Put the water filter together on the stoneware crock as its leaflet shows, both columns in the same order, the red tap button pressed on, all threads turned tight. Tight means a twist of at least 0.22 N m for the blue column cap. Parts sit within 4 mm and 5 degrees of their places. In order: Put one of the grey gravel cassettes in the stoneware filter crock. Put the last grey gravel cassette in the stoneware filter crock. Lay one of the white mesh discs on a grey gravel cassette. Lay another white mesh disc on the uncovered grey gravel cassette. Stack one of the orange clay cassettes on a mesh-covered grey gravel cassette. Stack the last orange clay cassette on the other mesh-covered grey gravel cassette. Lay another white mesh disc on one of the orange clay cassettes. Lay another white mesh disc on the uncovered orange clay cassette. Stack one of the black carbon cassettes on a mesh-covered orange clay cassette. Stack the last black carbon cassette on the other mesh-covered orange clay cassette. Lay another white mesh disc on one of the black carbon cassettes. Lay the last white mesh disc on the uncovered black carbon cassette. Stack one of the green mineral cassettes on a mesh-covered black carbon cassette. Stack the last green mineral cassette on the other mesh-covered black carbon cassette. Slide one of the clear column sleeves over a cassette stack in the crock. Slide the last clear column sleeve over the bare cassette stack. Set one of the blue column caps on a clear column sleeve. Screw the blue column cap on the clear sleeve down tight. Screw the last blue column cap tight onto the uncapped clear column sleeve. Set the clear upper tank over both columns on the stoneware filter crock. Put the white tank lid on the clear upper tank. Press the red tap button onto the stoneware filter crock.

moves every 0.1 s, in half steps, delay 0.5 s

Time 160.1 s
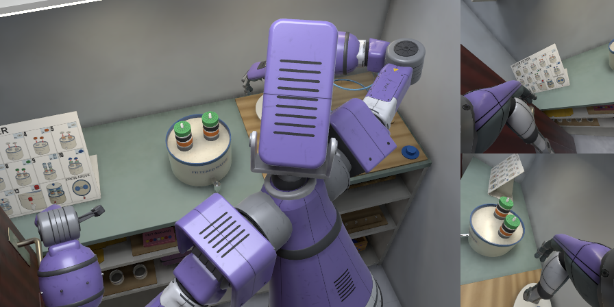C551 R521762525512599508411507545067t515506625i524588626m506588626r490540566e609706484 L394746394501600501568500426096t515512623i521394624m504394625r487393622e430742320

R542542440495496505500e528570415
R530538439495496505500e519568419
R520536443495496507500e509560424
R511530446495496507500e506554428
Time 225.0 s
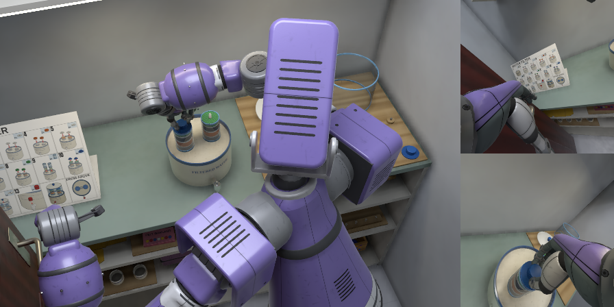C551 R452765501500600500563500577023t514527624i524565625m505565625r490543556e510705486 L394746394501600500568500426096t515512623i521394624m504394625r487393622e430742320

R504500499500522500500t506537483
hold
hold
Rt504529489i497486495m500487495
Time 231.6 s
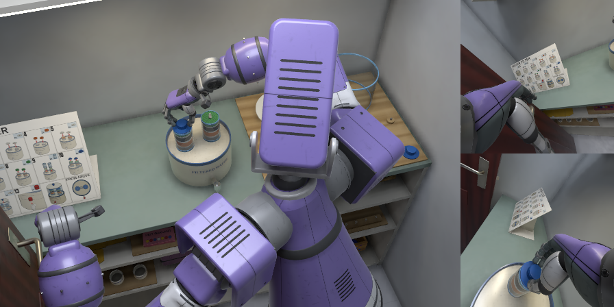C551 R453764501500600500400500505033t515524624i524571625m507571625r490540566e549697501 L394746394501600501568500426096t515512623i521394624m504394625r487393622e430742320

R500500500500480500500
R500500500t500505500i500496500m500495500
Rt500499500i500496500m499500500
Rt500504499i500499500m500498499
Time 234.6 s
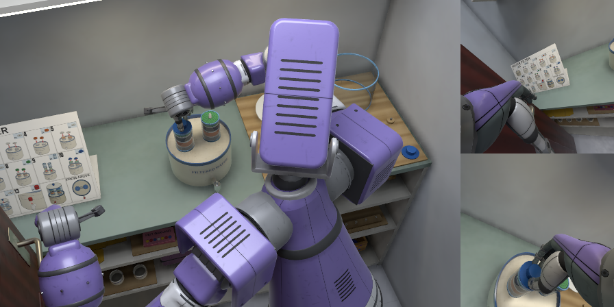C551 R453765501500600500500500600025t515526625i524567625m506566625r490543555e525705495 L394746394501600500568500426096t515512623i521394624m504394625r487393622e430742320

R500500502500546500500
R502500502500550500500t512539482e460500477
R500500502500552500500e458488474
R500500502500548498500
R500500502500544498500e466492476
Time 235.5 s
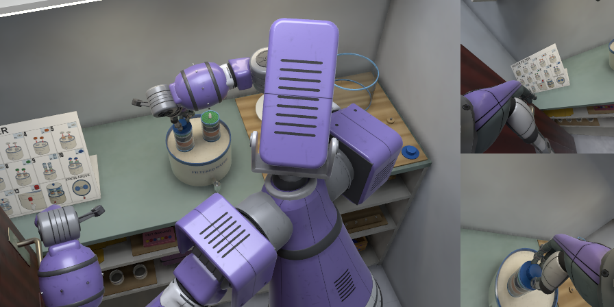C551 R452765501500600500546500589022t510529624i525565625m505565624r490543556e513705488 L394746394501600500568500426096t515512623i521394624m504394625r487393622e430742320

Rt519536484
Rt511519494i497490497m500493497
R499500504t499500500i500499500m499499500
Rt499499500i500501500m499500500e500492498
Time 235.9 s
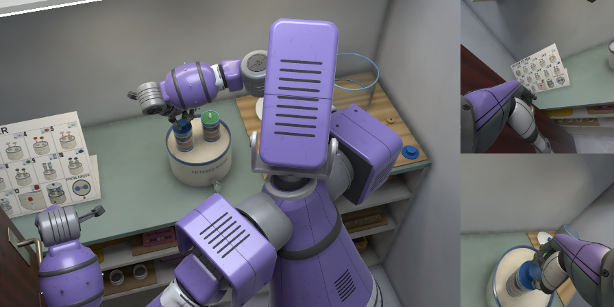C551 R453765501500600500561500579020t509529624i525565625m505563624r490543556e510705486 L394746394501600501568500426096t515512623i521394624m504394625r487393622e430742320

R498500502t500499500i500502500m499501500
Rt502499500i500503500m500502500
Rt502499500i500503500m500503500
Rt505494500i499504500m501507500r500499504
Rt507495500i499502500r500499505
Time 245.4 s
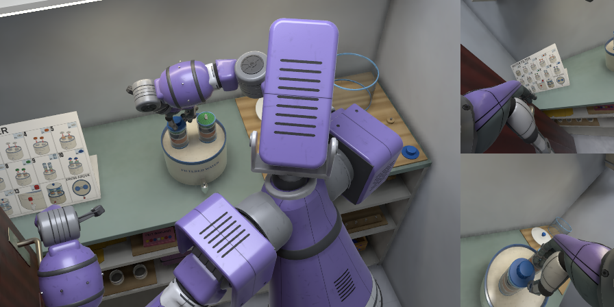C551 R452765501500600500564500577038t515521624i524573625m506573625r490541566e511701486 L394746394501600501568500426096t515512623i521394624m504394625r487393622e430742320

R493500495498388502500i502497500e589496530
R493500491498386500500i502493499
R492500487498392500500t501502500i502499500e563500513
R494500485496410503500t501506499i502496499m500497499r500500499e537492505
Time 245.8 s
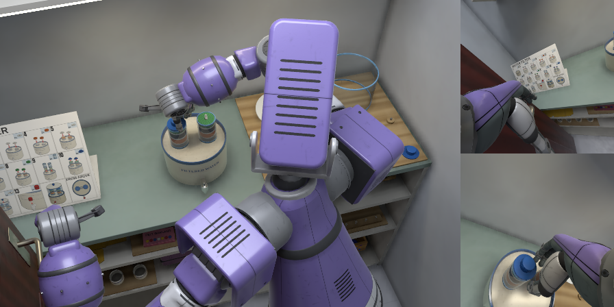C551 R453764502501600500490500600040t515520624i523576625m506574625r490541566e529695496 L394746394501600501568500426096t515512623i521394624m504394625r487393622e430742320

R498500488496422501500t501510499i502491500m500495499r500500497
R501500490498426500500t501510498i502486500m500495499
R501500494498428500500r500500497
R503504492496430501500r500500497e501560506
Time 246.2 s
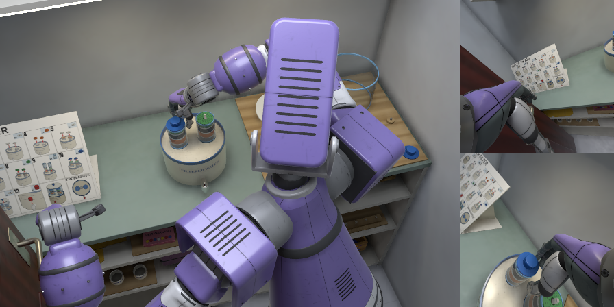C551 R453764503501600501421500561044t515520624i521585626m506574625r490541566e545695501 L394746395501600500568500426096t515512623i521394624m504394625r487393622e430742320

R505508489496430499500r500500497e493582505
R507512491497434496500r500500497e480574499
R509514491497440496500t499497501i504488500m500501500r500501497
R509512489497460496500t500500501i504486500m500499500
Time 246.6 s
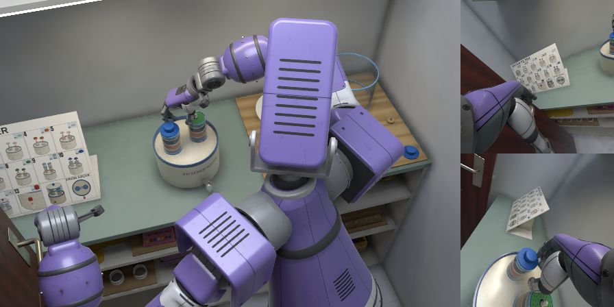C551 R452764502500600502400500508035t516530623i520590625m506569624r490541563e549697501 L394746394501600500568500426096t515512623i521394624m504394625r487393622e430742320

Rt500502500i504489500m500498500r500501498
Rt500505499i501495500m500496500r500501498
Rt500505499i500496500m500496500
Rt500504500i500496500m500496500r500501499
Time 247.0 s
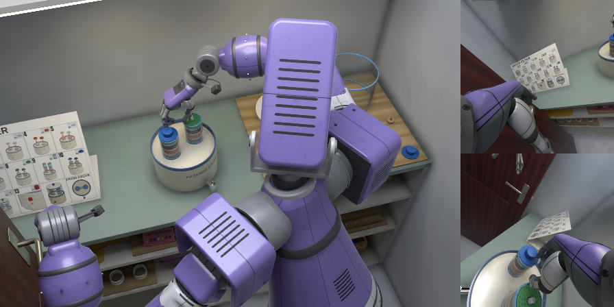C551 R451763503498600501408499462033t516532622i519590625m506569624r490541560e546710501 L394746394501600500568500426096t515512623i521394624m504394625r487393622e430742320

Rt499495502i501497500m500499501r500498510
Ri501493500
Rt499494502i501497501
Ri500496501r500500502
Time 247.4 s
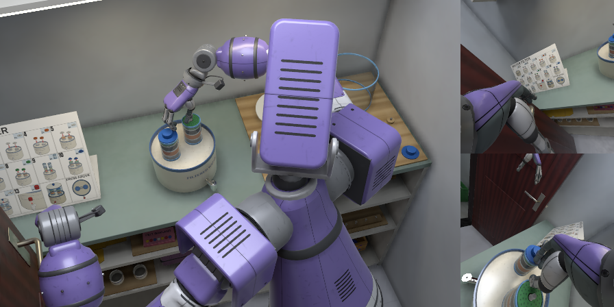C551 R453765501499600500413499451021t516534622i523574625m506566624r490542557e544711501 L394746394501600501568500426096t515512623i521394624m504394625r487393622e430742320

Ri499500500
Rt501506499i499497499m500497499r500500499
R500500500500504500500t501500500i500497500m500500501r499500500
R500502500500524500500t500499500m500501500r499500500
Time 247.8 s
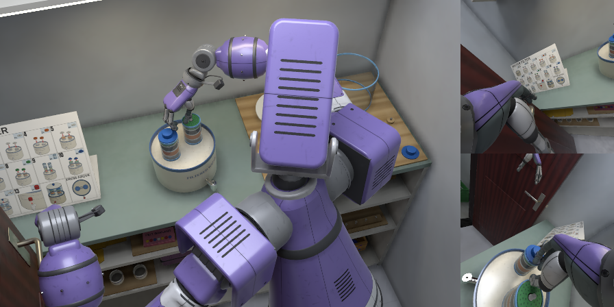C551 R453765501499600500413500451021t515531624i524568625m506564625r490540565e544711501 L394746394501600501568500426096t515512623i521394624m504394625r487393622e430742320

R502502502500546498500r500500501
R502500502500562498500
R500498500500570500500e523458503
R500500498500574502500
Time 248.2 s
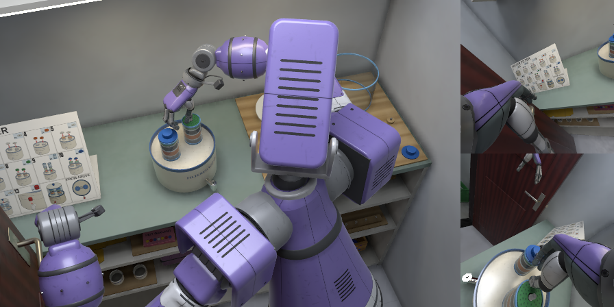C551 R452765501499600500412500452017t515532624i523565625m506563625r490540566e544711501 L394746394501600500568500426096t515512623i521394624m504394625r487393622e430742320

R500500498500578500500e502480500
R500500498500580500500
R498500500500586500500
R498498500500598500500
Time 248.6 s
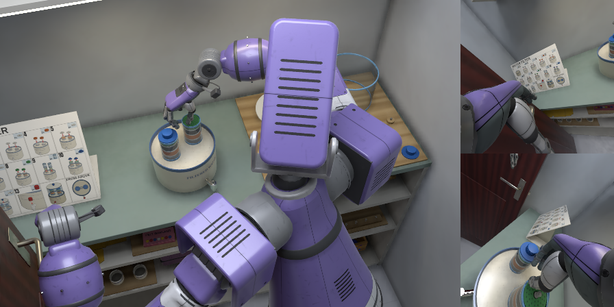C551 R453765501501600500400501492020t515529624i524564626m506565625r490540567e550706502 L394746394501600501568500426096t515512623i521394624m504394625r487393622e430742320

R498500500502608500500e425498484
R498500500502612500500
R498498500502606500500
R500500500502584498500e425504472
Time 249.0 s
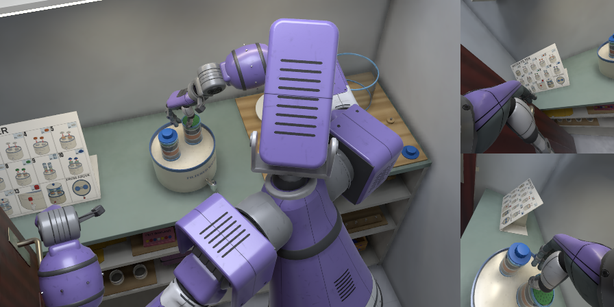C551 R453765501500600500413501550020t515529624i524564626m506565625r490540567e548703502 L394746394501600500568500426096t515512623i521394624m504394625r487393622e430742320

R502500500502558498500
R502502498500528498500
hold
hold
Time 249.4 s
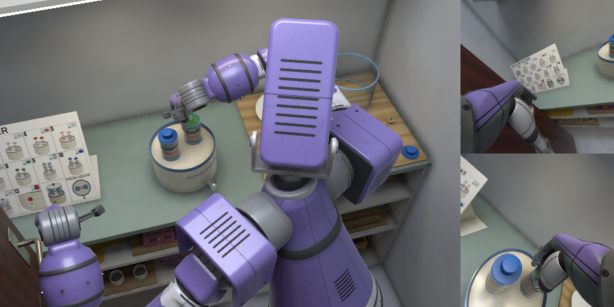C551 R452765501499600500474500597020t515529624i524564626m506565625r490540567e532704498 L394746394501600500568500426096t515512623i521394624m504394625r487393622e430742320

R500500500
Rt500504500i500496499m500496500
hold
Rt500502499i500498499m501500500r500500499
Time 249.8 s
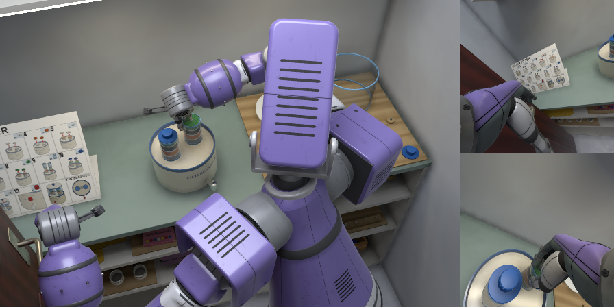C551 R453765501500600500501500600020t515529624i524564626m506565625r490540567e525704495 L394746394501600500568500426096t515512623i521394624m504394625r487393622e430742320

Rt501509497i499495499m500497499r500500498
R500500500500506500500t500501500i500501500m500500501r500500499
R500500500500520500500t500507499i500498500m499496499r500500499
R500500500500534500500t501513496i499495498m499493497r500500497
R500500500500546500500t500497501i500501501m500499500r500500501
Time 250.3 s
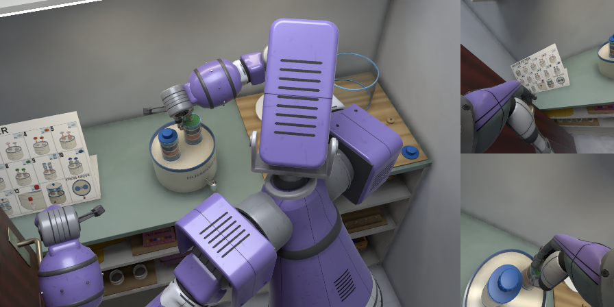C551 R453765501500600500501500600014t515532624i524560625m506562625r490540566e525704495 L394746394501600500568500426096t515512623i521394624m504394625r487393622e430742320

R500500500500550500500m501502501e460500477
R500502500500548500500t499490503m501504502e460488475
R500498500502548500500
R500498500502544500500
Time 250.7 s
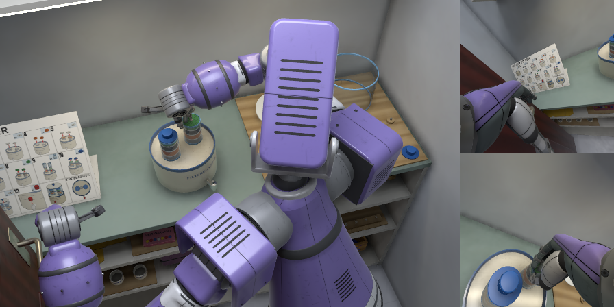C551 R453765501500600500514500599003t516540622i523558624m506558624r490540564e522705493 L394746394501600500568500426096t515512623i521394624m504394625r487393622e430742320

R500500500500532500500e475496481
R500500500500516500500
hold
R500502500
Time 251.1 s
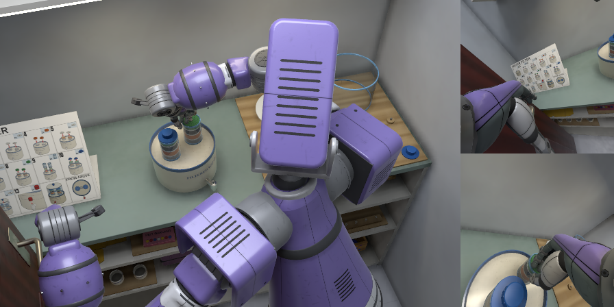C551 R453765501500600500550500587011t515534624i523560626m507560625r490540566e514705488 L394746394500600500568500426096t515512623i521394624m504394625r487393622e430742320

hold
R500500500500506500500
R500500500500520500500
R500500500500532500500e475496481
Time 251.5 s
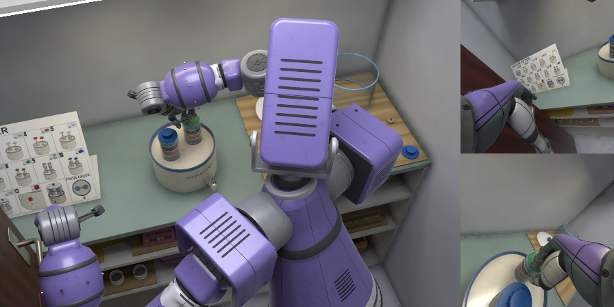C551 R453765501500600500562500578012t515534624i523560626m507560625r490540566e511704486 L394746394501600500568500426096t515512623i521394624m504394625r487393622e430742320

R500500500500542500500
R498498500500544500500
R500500500500542500500
R500500500500532500500
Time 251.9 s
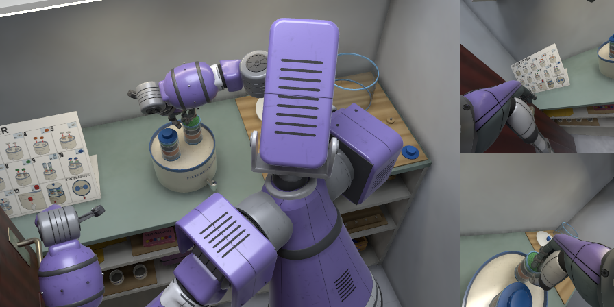C551 R453765501500600500567500574012t515534624i523560626m507560625r490540566e509705485 L394746394501600500568500426096t515512623i521394624m504394625r487393622e430742320

R500502500500516500500
hold
hold
Rt500498500i500501500m500502500
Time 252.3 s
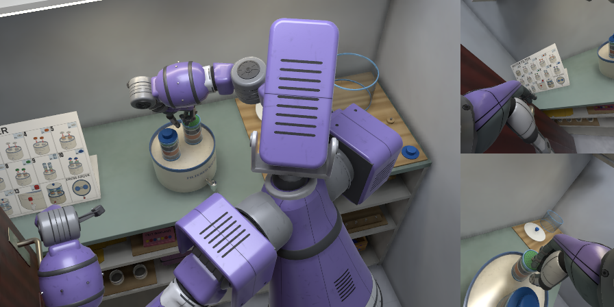C551 R453765501500600500587500550012t515534624i523560626m507560625r490540566e503706480 L394746394501600500568500426096t515512623i521394624m504394625r487393622e430742320

Rt500493500i500507500m500507500
Rt500489500i500511500m500511500
hold
hold
hold
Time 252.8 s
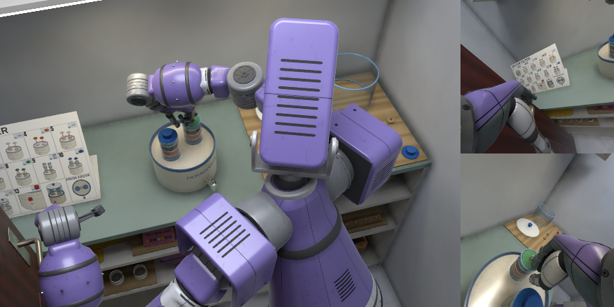C551 R453765501500600500590500543012t515534624i523560626m507560625r490540566e502707478 L394746394501600500568500426096t515512623i521394624m504394625r487393622e430742320

hold
R500498500500486500500e507488509
R500496500500466500500
R500496500500440500500
